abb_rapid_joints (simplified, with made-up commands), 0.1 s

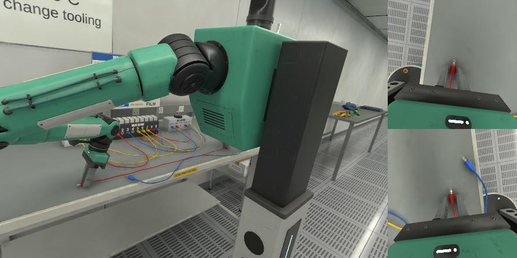R joints 71 64 -111 125 -128 84 -19, 381 -369 15, 0 -34 -94, -100 0 1, 22. L joints 37 67 -71 124 46 -94 149, 383 388 15, 0 34 -94, 100 0 -1, 22. Torso joints 737. Base. Camera -347 573 457, 70 -65 -29, -65 -75 11
T_ROB_R: MoveAbsJ [70.8,64.2,-111.1,125.1,-128.2,84.1,-18.9], v10, fine, tool0;
T_ROB_R: g_MoveTo 21.9;
T_ROB_L: MoveAbsJ [36.7,66.9,-71.1,124.4,45.6,-93.5,149.0], v10, fine, tool0;
T_ROB_L: g_MoveTo 21.9;
Set_torso [737.0];
Set_base [0.0,0.0,0.0];

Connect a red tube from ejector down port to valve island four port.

T_ROB_R: MoveAbsJ [70.8,64.2,-111.1,125.1,-128.1,84.1,-18.7], v10, fine, tool0;
T_ROB_L: MoveAbsJ [36.6,67.0,-71.0,124.5,45.4,-93.4,149.1], v10, fine, tool0;
Set_base [-0.1,0.0,0.0];
